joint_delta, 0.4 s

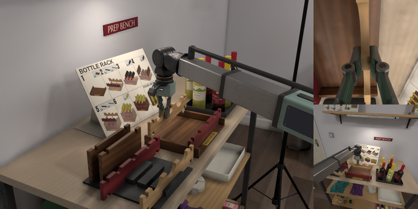R joints 21 95 175 175 0 -95 69, 801 -295 92, 0 0 -100, 100 0 0, 12. Torso joints 612. Camera 244 817 642, 43 -82 -38, -88 -47 0

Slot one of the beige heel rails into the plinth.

R499483499499498517502489
